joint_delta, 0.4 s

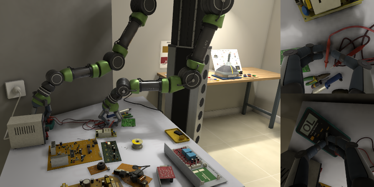R joints 14 27 60 1 -45 159, 685 -400 52, 1 -23 -97, -100 -3 0, 5, tips 0 -12 144, 12 10 146, -12 10 146. L joints -44 9 79 14 -51 157, 428 -148 6, 0 0 -100, 47 -88 0, 16, tips 0 17 129, 12 -16 130, -12 -16 131. Torso joints 649. Base. Camera 1146 644 543, -73 -60 -31, -64 77 2

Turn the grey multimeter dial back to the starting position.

R531480529685457206495t500512496i500491496m500491496 L513478590549421434499t500500500i500499500m500500500 B500500500
